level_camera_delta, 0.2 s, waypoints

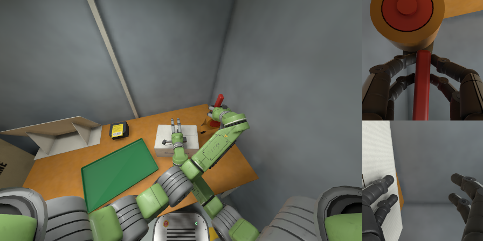R -38 615 507, -14 6 99, 0 -100 6, 89, tips 18 -53 147, 18 53 147, -18 53 147, -18 -52 147. L 195 470 506, -3 51 86, -100 -7 1, 15, tips 18 16 145, 18 -15 146, -18 -15 146, -18 15 145. Base. Head 0 48. Camera 807, 0 74 67, 100 0 0

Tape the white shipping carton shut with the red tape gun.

R502509500501500500501t500500500i500500500m500500500r500482495 L530531477499500509485t500469482i500544468m500544469r500457471 B500500500
